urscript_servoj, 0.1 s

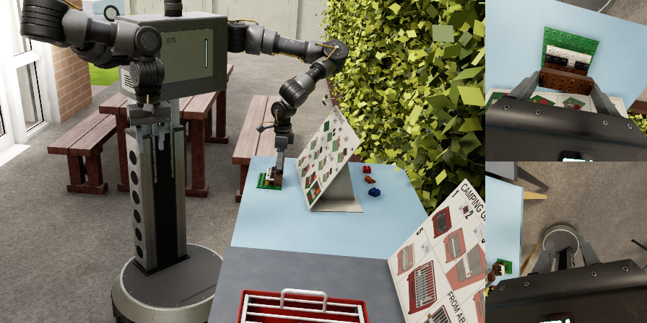R joints 120 47 -116 136 -73 11 12, 394 -300 317, 0 0 -100, -28 -96 0, 46. L joints 82 45 -123 132 -63 -30 -146, 317 296 93, 0 0 -100, -68 74 0, 95. Torso joints 788. Base. Camera 1474 -885 804, -70 60 -40, 64 77 3
servoj([2.0952, 0.8165, -2.0294, 2.3691, -1.2766, 0.1993, 0.2134]) # right
rq_move(148) # right
servoj([1.4297, 0.7876, -2.1519, 2.3066, -1.0943, -0.5150, -2.5472]) # left
rq_move(36) # left
set_torso([0.788])
set_base([0.000, 0.000, 0.0000])

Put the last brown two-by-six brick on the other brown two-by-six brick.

servoj([1.4051, 0.7807, -2.1499, 2.2797, -1.0791, -0.5255, -2.5684]) # left
rq_move(59) # left
set_base([0.000, 0.000, 0.0005])
